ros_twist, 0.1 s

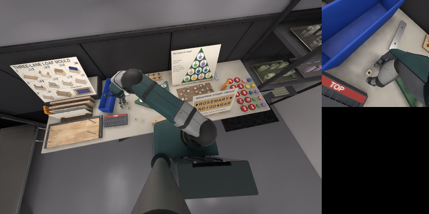R 373 484 35, -58 6 -81, 81 -3 -59, 24, tips 15 22 124, 15 78 126, 6 44 72. Base. Head -3 68. Camera -3 171 893, 37 -2 -93, -5 -100 0

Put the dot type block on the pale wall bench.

twist: {linear: {x: 0.029, y: -0.101, z: 0.136}, angular: {x: -0.10, y: 0.02, z: -0.44}}
gripper: {position: 0.023}
thumb: {thumb_x: 0.000, thumb_y: 0.000, thumb_z: 0.000}
index: {index_x: 0.004, index_y: -0.063, index_z: 0.002}
middle: {middle_x: 0.000, middle_y: 0.000, middle_z: 0.000}
cmd_vel: {linear: {x: 0.000, y: 0.000}, angular: {z: 0.00}}
head: {pan: 0.00, tilt: 0.00}
